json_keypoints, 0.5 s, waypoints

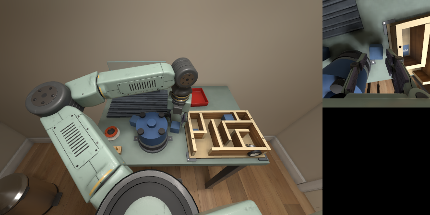R 538 -163 79, 0 0 -100, -45 -89 0, 51. Base. Head -14 49. Camera 232 -19 543, 64 -16 -75, -24 -97 0
{"arm": {"points": [538.2, -163.2, 198.6, 554.2, -131.5, 78.7, 522.6, -194.7, 78.6]}, "base": [0.0, 0.0, 0.000], "head": [-0.240, 0.850]}

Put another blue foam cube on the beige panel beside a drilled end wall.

{"arm": {"points": [539.3, -163.3, 174.0, 553.8, -131.3, 54.0, 523.4, -194.9, 54.1]}, "base": [-0.2, 0.0, 0.000], "head": [-0.239, 0.850]}
